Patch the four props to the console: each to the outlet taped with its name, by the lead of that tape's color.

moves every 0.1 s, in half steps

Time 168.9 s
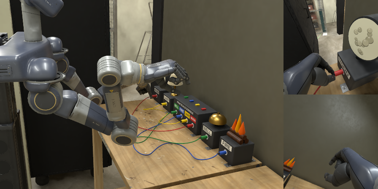C518 R533565478570569515568428515015t515526624i515568625m507543574r490540566l478539559e487613499 L515650697547587518535500406000t513463626i517447626m507455562r490458556l478458551e436629624

L490502497
L492502497
hold
hold
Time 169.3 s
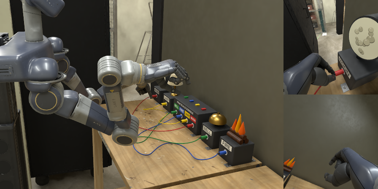C518 R533565478570569515568428515015t515526624i515568625m507543574r490540566l478539559e488613499 L515650697547586518535500406000t514463626i518447626m507455562r490458556l478458551e435630624

L490500497t502479493r500499500
Lt501489496i500508497m500500503r500500502l500501501
L488498498t500508499i498488500m500501506r500501503l501502506
Lt500522499i498477500m500503509r500502508l501502505
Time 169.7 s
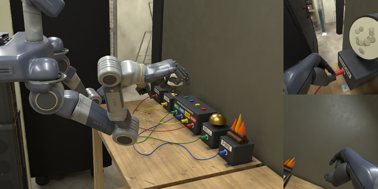C518 R533565478570569515568428515015t515526624i515568625m507543574r490540566l478539559e488613499 L515650697547586518535500406000t516464625i517446626m507456565r490458558l478460552e434630624

L488496498t499524499i498473499m500501508r500501505
L493494499i499481499l500500502
L495492498t500507499i499492499m500499503r500500502l500500502
L491484495t500501500e494498507
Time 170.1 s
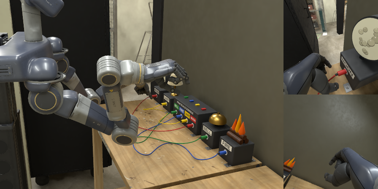C518 R533565478570569515568428515015t515526624i515568625m507543574r490540566l478539559e487613499 L513650697547587518535500406033t515487624i515420625m507457573r490459563l478461557e434631624

L478466489t500499500r500500502l501500502
L464446486r500500502
L449432479
L438428473r500501501l500500501
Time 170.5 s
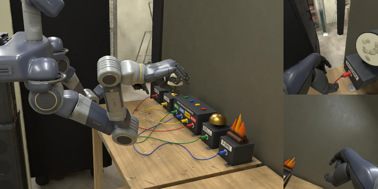C518 R533565478570569515568428515015t515526624i515568625m507543574r490540566l478539559e487613499 L506639694547586518535500406032t515486624i515420625m507457574r490459566l479461559e430632624

L429426472
L424426470
L422428471
L426434471e483498511
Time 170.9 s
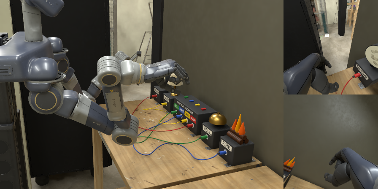C518 R533565478570569515568428515015t515526624i515568625m507543574r490540566l478539559e487613499 L490624688547586518535500406032t515486624i515420625m507457574r490460566l478461559e426634624

L444448477
L462464485
L479482491
L492492497
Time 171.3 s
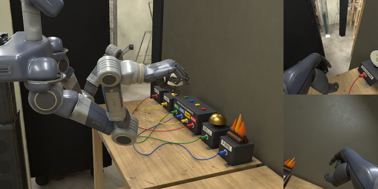C518 R533565478570569515568428515015t515526624i515568625m507543574r490540566l478539559e487613499 L481616685547586518535500406032t515486624i515420625m507457574r490460566l478461559e424633626

hold
hold
hold
hold
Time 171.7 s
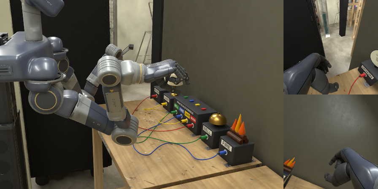C518 R533565478570569515568428515015t515526624i515568625m507543574r490540566l478539559e487613499 L481616685547587518535500406032t515486624i515420625m507457574r490460566l478461559e425633626

hold
hold
hold
hold
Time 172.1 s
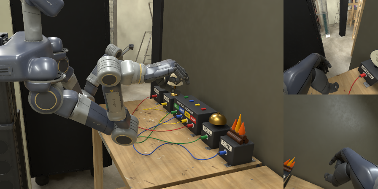C518 R533565478570569515568428515015t515526624i515568625m507543574r490540566l478539559e487613499 L481616685547587518535500406032t515486624i515420625m507457574r490460566l478461559e425633626

done
